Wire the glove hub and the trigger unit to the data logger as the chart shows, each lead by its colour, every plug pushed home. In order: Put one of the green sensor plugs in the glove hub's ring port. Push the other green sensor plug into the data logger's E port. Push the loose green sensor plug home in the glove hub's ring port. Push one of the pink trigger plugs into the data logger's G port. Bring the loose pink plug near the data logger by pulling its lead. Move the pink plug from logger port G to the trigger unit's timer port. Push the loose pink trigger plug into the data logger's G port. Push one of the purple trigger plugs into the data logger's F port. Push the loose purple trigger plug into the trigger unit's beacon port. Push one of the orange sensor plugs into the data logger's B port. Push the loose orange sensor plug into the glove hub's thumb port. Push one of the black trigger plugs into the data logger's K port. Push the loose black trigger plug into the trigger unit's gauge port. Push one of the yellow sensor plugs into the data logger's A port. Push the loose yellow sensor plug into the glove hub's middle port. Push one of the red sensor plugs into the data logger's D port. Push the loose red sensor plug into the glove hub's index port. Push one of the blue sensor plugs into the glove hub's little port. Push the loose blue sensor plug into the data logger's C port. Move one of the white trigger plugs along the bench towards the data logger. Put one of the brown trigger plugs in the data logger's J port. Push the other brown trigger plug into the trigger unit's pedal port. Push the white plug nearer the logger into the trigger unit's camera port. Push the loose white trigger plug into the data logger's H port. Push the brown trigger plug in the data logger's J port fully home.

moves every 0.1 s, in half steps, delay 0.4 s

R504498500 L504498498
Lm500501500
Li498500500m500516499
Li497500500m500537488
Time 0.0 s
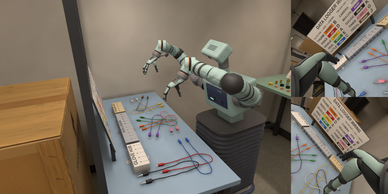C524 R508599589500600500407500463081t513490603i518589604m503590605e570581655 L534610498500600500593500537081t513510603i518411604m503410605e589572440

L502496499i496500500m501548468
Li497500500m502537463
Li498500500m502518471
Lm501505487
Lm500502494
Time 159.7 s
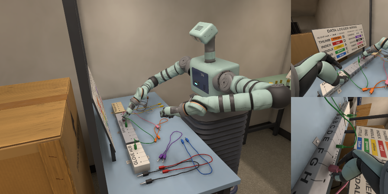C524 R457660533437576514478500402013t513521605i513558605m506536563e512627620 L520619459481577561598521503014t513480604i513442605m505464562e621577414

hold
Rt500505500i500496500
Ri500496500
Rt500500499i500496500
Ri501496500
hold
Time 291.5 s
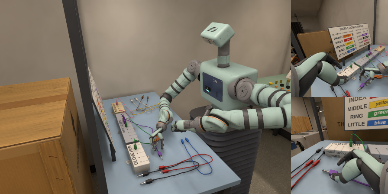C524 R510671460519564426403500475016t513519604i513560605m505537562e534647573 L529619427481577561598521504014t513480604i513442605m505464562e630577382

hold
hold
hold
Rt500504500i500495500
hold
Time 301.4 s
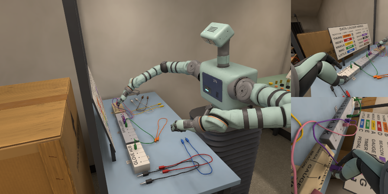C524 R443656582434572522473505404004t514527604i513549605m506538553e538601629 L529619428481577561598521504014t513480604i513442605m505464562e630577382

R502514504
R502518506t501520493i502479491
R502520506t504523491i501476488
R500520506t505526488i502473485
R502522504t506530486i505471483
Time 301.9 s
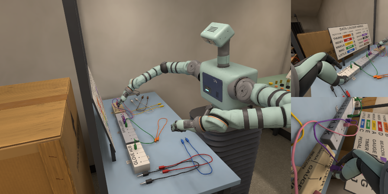C524 R443658582434572521474504404004t512527604i517549606m506538553e538603628 L529619427481577561598521504014t513480604i513442605m505464562e630577382

R502524504t508532483i507468480
R500524504t509534482i507467479
R498518505
Ri507468480
R500508506
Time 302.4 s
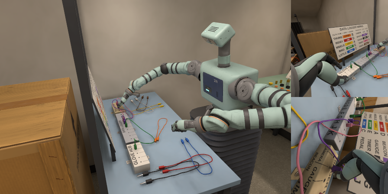C524 R443661582434572521474504404003t509528604i513548605m506538553e538605628 L530619427481577561598521504014t513480604i513442605m505464562e629577382

hold
hold
Rt509534482
hold
R502504504
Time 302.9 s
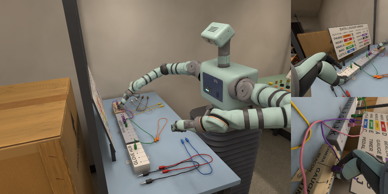C524 R443663582434572521473504404003t510528604i513548605m506538553e537606627 L529619427481577561598521504014t513480604i513442605m505464562e629577382

R502502504
R501496502t510534481
R503490501
R502490499
R504488498t507528486i506473485
Rt506528487i505473486
Rt505531484i506470483
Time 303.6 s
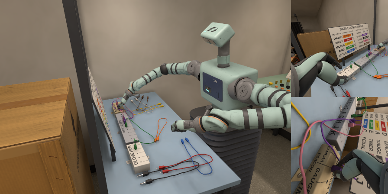C524 R443662582434572521473505404003t512527604i514548605m506538553e538605628 L529619427481577561598521504014t513480604i513442605m505464562e629577382

Rt506534482i508468480
hold
Rt505533482
hold
hold
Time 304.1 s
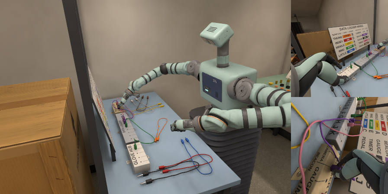C524 R443662582435572522473505404003t515528604i514549605m506538553e538604628 L529618428481577560598521504014t513480604i513442605m505464562e630577382

Rt502518493i503482492
Rt500501500i500499500
Rt500499500i499501500
Rt499499500
Rt500499499i498501499
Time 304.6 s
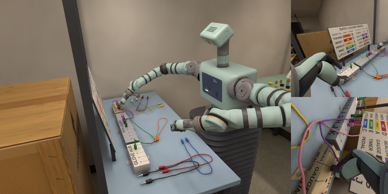C524 R443662582435572522473505404003t515528604i515549606m506538553e538604628 L529618428481577560598521504014t513480604i513442605m505464562e630577382

Rt500498499i499502499
Rt499492500i499509499m500499504
Rt498492500m500499503
Rt498496500m500499506
Rt498499500m500500505
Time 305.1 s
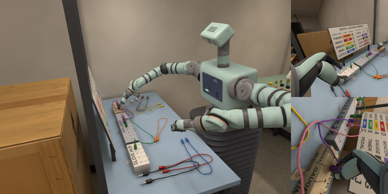C524 R443661582434572522473505404008t515525604i514552605m506538553e538604628 L529618428481577561598521504014t513480604i513442605m505464562e630577382

Ri500500501m500500505
Rm500500504
R503496501i500499500
R503494501
R510486498
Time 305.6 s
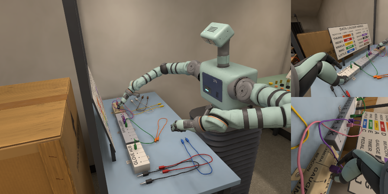C524 R443661582434572522473505404017t513519604i513560605m506537560e538604628 L529619428481577561598521504014t513480604i513442605m505464562e630577382

R519472494
R529458490
R536450487
R534452488
R527464491
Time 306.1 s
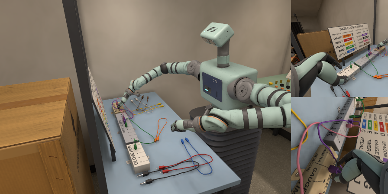C524 R445658581434572522473505404017t513519604i513559605m506537562e539602629 L529619428481577561598521504014t513480604i513442605m505464562e630577382

R516480496
R506490500
hold
hold
hold
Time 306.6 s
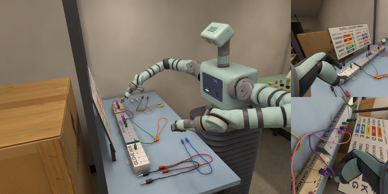C524 R452648579434572522473505404017t513519604i513559605m506537562e543595633 L529619428481577561598521504014t513480604i513442605m505464562e630577382

R511494489499500498500t500505500i500495500
R521490472498500494500t500510500i500490500
R534484451495500489500t500511500i500490500
R547478431494500485500t500504499i500496499
R560474415494500481500t502515495i503485494m500500498
R566474404493500477500t500502500i500498500m499500500
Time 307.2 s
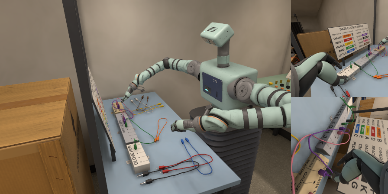C524 R454648577435573521473504404014t513521604i513557605m506537562e543594633 L529619428481577561598521504014t513480604i513442605m505464562e630577382

R567476401492500475500t500500501m500500501
R568482398491500473500t499497503
R568488398490500471500t501509497i502490496m500500499
R569492400490500470500t500500501i500501500m499500500
R567496401488500470500t500499500m499500500
